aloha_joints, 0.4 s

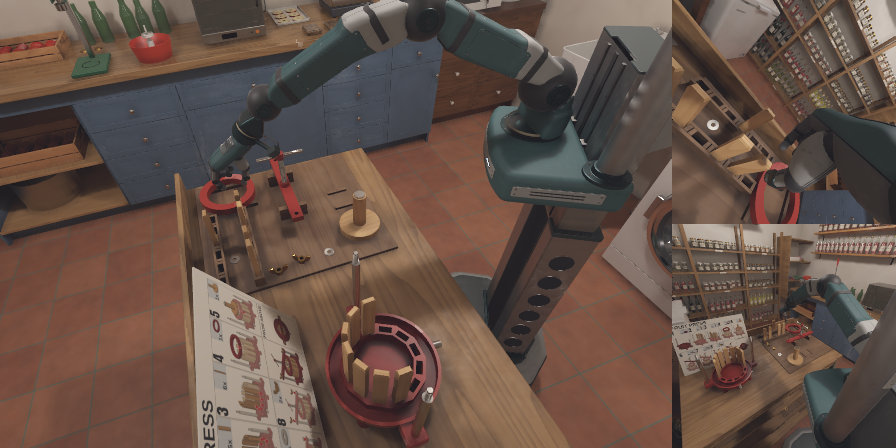R joints -17 55 67 20 -18, 764 219 181, 10 -16 -98, 85 52 0, 22, tips 15 21 124, 15 73 126, 7 44 74. Torso joints 753. Base. Camera 330 876 774, 18 -68 -71, -98 -21 -5
[-0.296, 0.956, 1.164, 0.349, -0.316, 0.23, 0.015, 0.021, 0.124, 0.015, 0.073, 0.126, 0.007, 0.044, 0.074, 0.753, 0.000, 0.000, 0.000]

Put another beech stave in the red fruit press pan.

[-0.296, 1.013, 1.160, 0.296, -0.316, 0.23, 0.015, 0.021, 0.124, 0.015, 0.072, 0.126, 0.007, 0.044, 0.074, 0.753, 0.000, 0.000, 0.000]
